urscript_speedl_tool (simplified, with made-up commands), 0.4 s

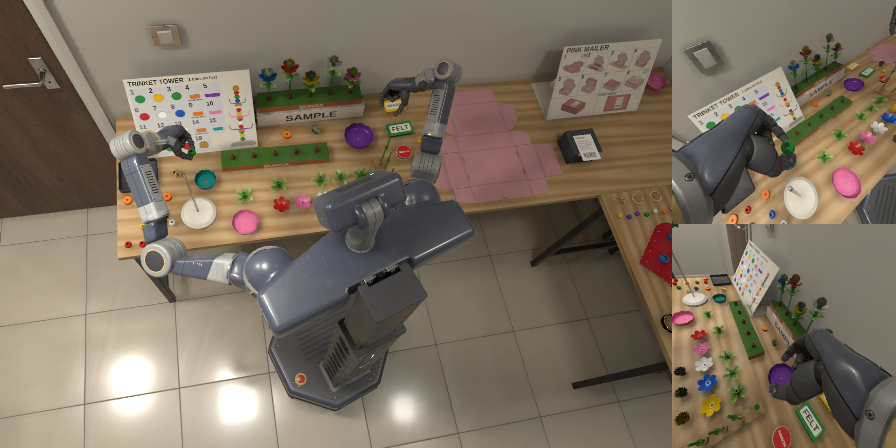R 296 1386 1044, -25 91 -34, -80 0 60, 25, tips 15 19 125, 15 74 125, 6 43 74, -10 40 66, -22 40 59. L -323 1337 812, 42 91 -5, -12 0 -99, 9, tips 16 -29 124, 15 -63 125, 6 -44 68, -10 -41 60, -21 -40 55. Base. Camera 1685, 8 91 40, 100 -8 0

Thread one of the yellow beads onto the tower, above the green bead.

right: speedl(in_tool([-0.147, -0.077, 0.047, -0.23, 0.01, 0.48]), a=5)
right: rq_move(189)
right: set_thumb([0.000, 0.000, 0.000])
right: set_index([0.000, 0.000, 0.000])
right: set_middle([0.000, 0.000, 0.000])
right: set_ring([0.000, 0.000, 0.000])
right: set_little([0.000, 0.000, 0.000])
left: speedl(in_tool([-0.111, 0.100, -0.002, 0.02, 0.00, -0.04]), a=5)
left: rq_move(255)
left: set_thumb([0.000, 0.000, 0.000])
left: set_index([0.000, 0.000, 0.000])
left: set_middle([0.000, 0.000, 0.000])
left: set_ring([0.000, 0.000, 0.000])
left: set_little([0.000, 0.000, 0.000])
set_base([0.000, 0.000, 0.000])
